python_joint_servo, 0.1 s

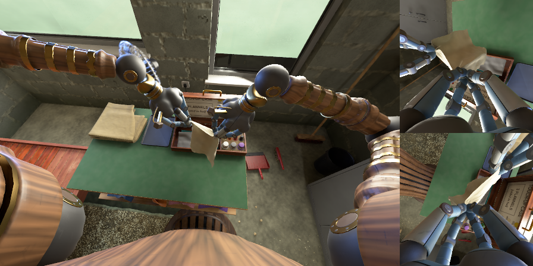R joints 51 72 -83 141 83 -86 113, 443 -47 1182, 2 39 -92, 91 -39 -15, 1, tips 0 -10 179, 8 1 179, 0 11 180, -12 1 179. L joints 60 105 -102 136 102 -42 27, 486 87 1185, 2 -50 -87, -73 59 -36, 0, tips 0 11 181, 13 3 182, -1 -7 182, -14 -2 182. Torso joints 477. Camera 104 4 1707, 53 4 -85, 7 -100 0
right.servo_j([0.895, 1.249, -1.453, 2.466, 1.449, -1.492, 1.966])
right.gripper.move(0.001)
right.move_thumb(0.000, -0.010, 0.179)
right.move_index(0.008, 0.001, 0.179)
right.move_middle(0.000, 0.011, 0.180)
right.move_ring(-0.012, 0.001, 0.179)
left.servo_j([1.040, 1.838, -1.778, 2.382, 1.772, -0.730, 0.465])
left.gripper.move(0.000)
left.move_thumb(0.000, 0.011, 0.181)
left.move_index(0.013, 0.003, 0.182)
left.move_middle(-0.001, -0.007, 0.182)
left.move_ring(-0.014, -0.002, 0.182)
torso.move(0.477)

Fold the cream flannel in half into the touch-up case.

right.servo_j([0.929, 1.229, -1.472, 2.490, 1.443, -1.479, 1.874])
right.gripper.move(0.000)
right.move_thumb(0.000, 0.015, 0.162)
right.move_index(-0.027, 0.000, 0.152)
right.move_middle(0.000, -0.027, 0.152)
right.move_ring(0.023, 0.000, 0.153)
left.servo_j([1.020, 1.878, -1.753, 2.397, 1.792, -0.768, 0.491])
left.move_thumb(0.000, -0.018, 0.162)
left.move_index(-0.028, 0.000, 0.151)
left.move_middle(0.000, 0.035, 0.153)
left.move_ring(0.028, 0.000, 0.151)
